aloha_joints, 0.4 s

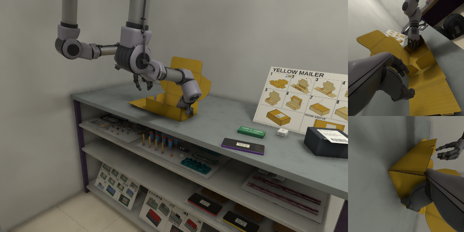R joints -11 -8 87 43 -46 -137, 412 -117 21, 73 -4 -68, -4 99 -11, 5, tips 14 38 123, 21 58 124, 5 57 124, -12 55 121, -30 56 109. L joints -10 13 103 58 -71 -77, 378 198 105, 17 -17 -97, -31 93 -22, 43, tips 15 -18 124, 23 -76 126, 5 -75 125, -11 -40 66, -27 -37 59. Torso joints 646. Base. Camera -478 -776 406, 71 61 -34, 66 -75 3
[-0.175, 0.220, 1.798, 1.011, -1.239, -1.342, 0.44, 0.015, -0.018, 0.124, 0.023, -0.076, 0.126, 0.005, -0.075, 0.125, -0.011, -0.040, 0.066, -0.027, -0.037, 0.059, -0.197, -0.136, 1.521, 0.746, -0.808, -2.399, 0.05, 0.014, 0.038, 0.123, 0.021, 0.058, 0.124, 0.005, 0.057, 0.124, -0.012, 0.055, 0.121, -0.030, 0.056, 0.109, 0.646, 0.000, 0.000, 0.000]

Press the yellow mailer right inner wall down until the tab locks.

[-0.285, 0.086, 1.919, 0.896, -1.186, -1.493, 0.40, 0.015, -0.019, 0.124, 0.023, -0.073, 0.126, 0.005, -0.072, 0.125, -0.012, -0.040, 0.066, -0.027, -0.038, 0.059, -0.191, -0.117, 1.515, 0.810, -0.820, -2.396, 0.00, 0.016, 0.049, 0.119, 0.021, 0.055, 0.123, 0.005, 0.055, 0.123, -0.012, 0.054, 0.121, -0.030, 0.055, 0.109, 0.646, 0.000, 0.000, 0.000]
